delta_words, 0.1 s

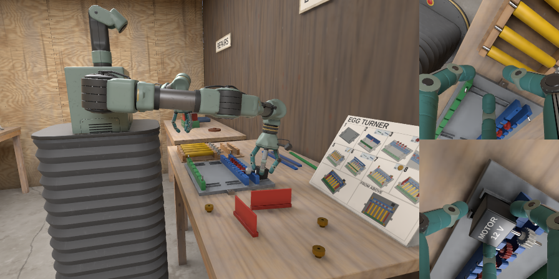R 205 339 991, -17 98 -6, -95 -18 -24, 58, tips 0 -37 146, 32 18 146, -32 19 146. L -137 224 1315, 0 100 0, 26 0 97, 39, tips 0 27 146, 24 -14 147, -24 -14 146. Base. Camera 387, 0 21 98, 100 2 0

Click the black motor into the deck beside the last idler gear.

R right 0 tipleft 1i500500500m500500500 L right 0 open 1t500500500i500500500m500500500 B500500500
